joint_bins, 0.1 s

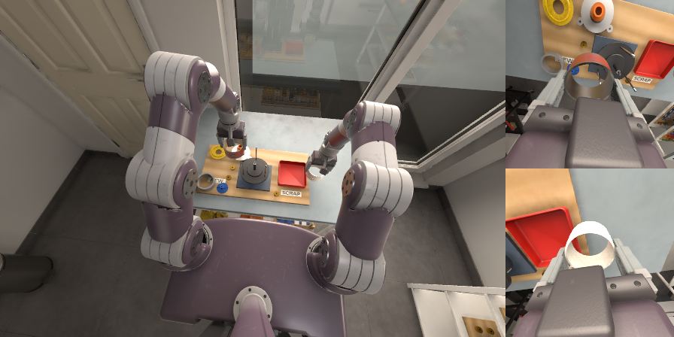R joints 7 48 27 81 0 23 -7, 481 -242 103, 0 0 -100, -1 -100 0, 84. L joints -7 29 15 99 -1 36 8, 466 143 256, 2 1 -100, 1 -100 0, 84. Torso joints 846. Base. Head 7 60. Camera 10 8 884, 49 6 -87, 12 -99 0

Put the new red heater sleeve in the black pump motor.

128 128 128 128 128 128 128 201 116 130 128 125 130 130 138 201 128 128 128 128 128 128
